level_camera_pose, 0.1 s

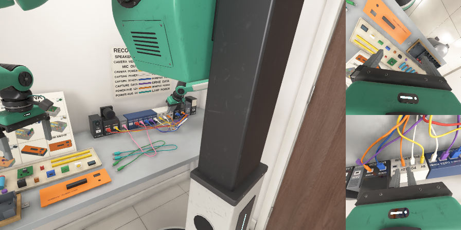R 9 458 1170, -29 87 40, -81 0 -58, 19. L -423 335 508, 0 100 0, -36 0 -93, 110. Base. Camera 548, 2 39 92, 100 -5 0
R502615542471587540419500442019 L394584377500600500464500407110 B500500500

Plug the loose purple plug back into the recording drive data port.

R502616543
